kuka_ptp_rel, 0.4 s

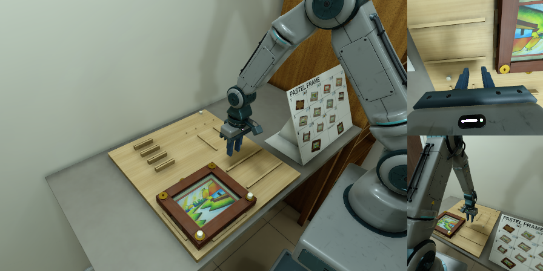R joints -3 37 -3 117 5 26 3, 503 4 100, -1 0 -100, 13 99 0, 29. Torso joints 592. Base. Camera 140 612 731, 49 -60 -63, -75 -66 4

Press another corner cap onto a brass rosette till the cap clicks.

PTP_REL {A1 7.90, A2 2.97, A3 0.37, A4 -6.10, A5 -0.83, A6 3.11, A7 -6.66}
